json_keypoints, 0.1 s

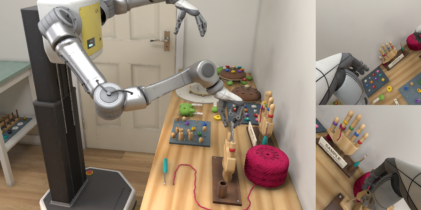R 768 -260 182, 6 -14 -99, 97 24 3, 11, tips 16 36 134, 26 64 136, 7 62 135, -11 46 60. L 556 85 440, 0 0 -100, -100 0 0, 104, tips 9 10 133, 25 -112 135, 6 -113 135, -11 -113 131. Base. Camera 720 -1289 731, -20 88 -43, 98 22 0
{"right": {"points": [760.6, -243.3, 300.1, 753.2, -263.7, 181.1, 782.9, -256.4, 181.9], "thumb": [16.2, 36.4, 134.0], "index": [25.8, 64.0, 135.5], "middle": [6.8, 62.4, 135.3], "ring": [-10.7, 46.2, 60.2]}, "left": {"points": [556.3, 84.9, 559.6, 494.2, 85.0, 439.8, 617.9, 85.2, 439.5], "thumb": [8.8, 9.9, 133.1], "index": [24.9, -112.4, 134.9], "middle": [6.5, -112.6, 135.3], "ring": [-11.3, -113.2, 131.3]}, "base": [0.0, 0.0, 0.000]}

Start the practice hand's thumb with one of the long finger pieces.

{"right": {"points": [759.8, -243.2, 296.9, 757.6, -262.5, 178.0, 777.0, -257.7, 178.6], "thumb": [14.2, 49.5, 130.0], "index": [24.0, 55.4, 132.6], "middle": [6.8, 57.4, 133.3], "ring": [-10.6, 45.8, 60.4]}, "left": {"points": [556.5, 85.1, 559.5, 494.3, 85.3, 439.7, 618.0, 85.4, 439.4]}, "base": [0.2, -0.1, 0.000]}
